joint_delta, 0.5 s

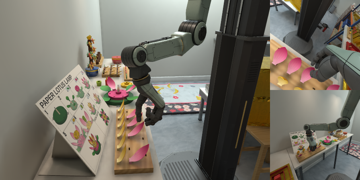R joints -31 7 81 11 -102 -141, 404 205 103, 33 -4 -94, -93 12 -34, 15, tips 19 39 148, 31 73 150, 8 73 150, -14 49 79. Torso joints 834. Base. Camera 572 877 517, -18 -91 -38, -98 20 0

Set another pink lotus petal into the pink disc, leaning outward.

R506516439497544486485t500508500i500489499m500492500r500500499 B500500500
